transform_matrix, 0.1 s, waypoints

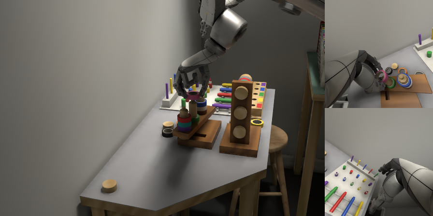R 546 -293 245, 0 0 -100, 100 0 0, 104, tips 9 -10 133, 25 112 135, 7 113 135, -11 113 131. L 561 81 147, 0 1 -100, -96 -26 0, 34, tips 14 -25 134, 26 -76 135, 7 -75 135, -11 -46 60. Base. Camera 317 1044 558, 31 -85 -42, -95 -32 -5
right matrix: 0.000 1.000 -0.002 0.546 1.000 0.000 0.001 -0.293 0.001 -0.002 -1.000 0.245; gripper: 0.104; thumb: 0.009 -0.010 0.133; index: 0.025 0.112 0.135; middle: 0.007 0.113 0.135; ring: -0.011 0.113 0.131
left matrix: 0.263 -0.965 0.004 0.561 -0.965 -0.263 0.006 0.081 -0.005 -0.005 -1.000 0.147; gripper: 0.034; thumb: 0.014 -0.025 0.134; index: 0.026 -0.076 0.135; middle: 0.007 -0.075 0.135; ring: -0.011 -0.046 0.060
base: 0.000 0.000 0.000

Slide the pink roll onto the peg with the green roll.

right matrix: -0.001 1.000 -0.001 0.546 1.000 0.001 0.000 -0.294 0.000 -0.001 -1.000 0.245
left matrix: 0.263 -0.965 0.003 0.562 -0.965 -0.263 0.006 0.081 -0.005 -0.004 -1.000 0.145; gripper: 0.020; thumb: 0.014 -0.039 0.131; index: 0.025 -0.069 0.133; middle: 0.007 -0.069 0.133; ring: -0.011 -0.045 0.061
base: 0.001 0.000 -0.001
